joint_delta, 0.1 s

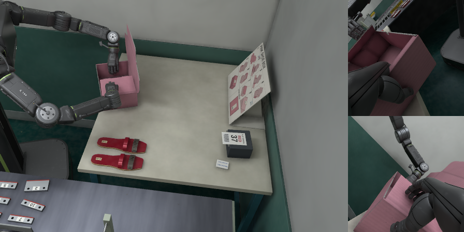R joints 44 40 -48 72 119 -68 -82, 534 -146 911, 2 46 -89, 4 89 46, 63, tips 13 2 104, 17 81 105, 4 76 104, -10 77 102, -23 75 92. L joints 64 22 -75 46 103 -75 -91, 576 139 836, 3 8 -100, 27 96 8, 2, tips 16 -38 103, 16 -54 104, 4 -51 103, -10 -48 102, -23 -50 91. Torso joints 759. Base. Camera 477 -1431 2045, 22 67 -71, 97 -25 6

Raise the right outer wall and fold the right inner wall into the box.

R502475504467509492478499t500500500i500496500m500502501r500501500l500503499 L496496499488499501489498t500466476i500526488m500507497r500501500l499500501 B500500500
